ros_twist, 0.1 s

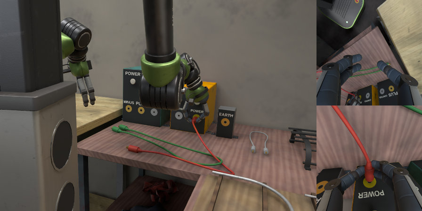R 582 -375 928, 26 1 -97, 27 96 8, 12, tips 0 -16 143, 12 11 146, -12 15 146. L 424 21 1024, 11 -18 -98, 86 51 0, 33, tips 0 26 145, 12 -24 147, -12 -24 147. Base. Camera -425 -260 1219, 97 4 -23, 5 -100 4

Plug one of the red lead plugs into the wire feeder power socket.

right_twist: {linear: {x: 0.021, y: -0.010, z: 0.001}, angular: {x: 0.00, y: 0.00, z: 0.00}}
right_gripper: {position: 0.000}
right_thumb: {thumb_x: 0.000, thumb_y: 0.000, thumb_z: 0.000}
right_index: {index_x: 0.000, index_y: 0.000, index_z: 0.000}
right_middle: {middle_x: 0.000, middle_y: 0.000, middle_z: 0.000}
left_twist: {linear: {x: 0.000, y: 0.000, z: 0.000}, angular: {x: 0.00, y: 0.00, z: 0.00}}
left_gripper: {position: 0.033}
left_thumb: {thumb_x: 0.000, thumb_y: 0.000, thumb_z: 0.000}
left_index: {index_x: 0.000, index_y: 0.000, index_z: 0.000}
left_middle: {middle_x: 0.000, middle_y: 0.000, middle_z: 0.000}
cmd_vel: {linear: {x: 0.000, y: 0.000}, angular: {z: 0.00}}
